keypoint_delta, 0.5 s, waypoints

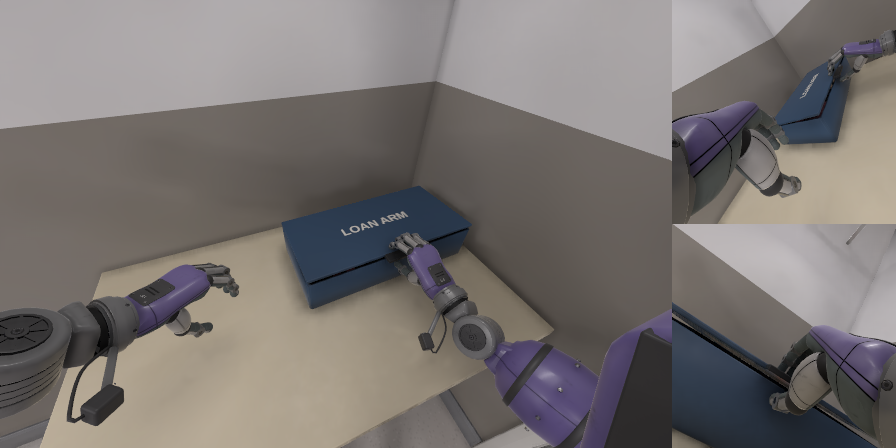R 143 446 396, -34 53 78, -22 -85 49, 30, tips 15 24 124, 21 70 125, 4 70 125, -13 70 122. L -198 388 226, 16 94 30, -44 34 -83, 50, tips 15 -14 124, 21 -79 125, 4 -79 125, -13 -79 122. Base. Head -20 41. Camera 1309, 0 66 75, 100 0 0

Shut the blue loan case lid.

R500506501499497502501504498t500500500i500500500m500499500 L500500500498502497502499504t500500500i500500500m500500500r500500500 B500500500 E500500
